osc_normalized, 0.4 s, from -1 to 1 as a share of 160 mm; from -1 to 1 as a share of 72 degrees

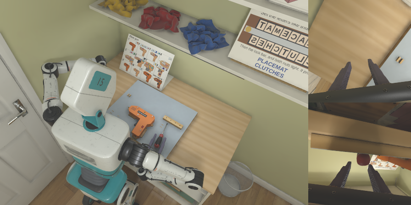R 324 -246 74, 100 4 -8, -4 100 2, 55. L 515 270 92, 0 0 -100, 53 -85 0, 55. Base. Camera -336 -453 1342, 56 22 -79, 42 -91 4

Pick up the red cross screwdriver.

[-0.039, 0.012, -0.006, -0.015, -0.005, 0.003, 0.14, 0.000, 0.000, 0.000, 0.000, 0.000, 0.000, 0.15, 0.000, 0.000, 0.000]
